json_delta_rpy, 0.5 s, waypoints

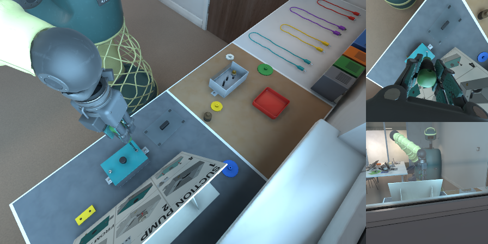R 712 -393 226, 0 1 -100, 95 32 1, 31. Camera 960 -454 645, -28 37 -89, 80 60 -1

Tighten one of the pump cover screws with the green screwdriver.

{"arm": {"position": {"x": -1.2, "y": 1.1, "z": -2.8}, "rotation": {"roll": -0.2, "pitch": 0.0, "yaw": -42.2}, "grip": 0.19}}
